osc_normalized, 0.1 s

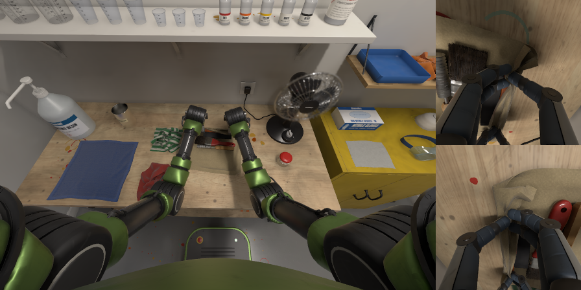R 662 -75 933, 10 0 -99, -99 4 -10, 0, tips 0 -6 142, 12 7 144, -12 7 144. L 673 93 933, 10 0 -99, 99 3 10, 0, tips 0 8 142, 12 -3 145, -12 -4 143. Base. Head 0 58. Camera 104 0 1677, 53 0 -85, 0 -100 0

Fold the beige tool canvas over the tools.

[0.007, -0.001, 0.023, 0.000, 0.000, 0.000, 1.00, 0.000, 0.007, -0.007, 0.000, 0.000, 0.000, 0.000, -0.006, -0.003, 0.006, -0.001, 0.019, 0.000, 0.000, 0.000, 1.00, 0.000, 0.000, 0.000, 0.000, 0.000, 0.000, 0.000, 0.000, 0.000, 0.000, 0.000, 0.000, 0.000, 0.000]
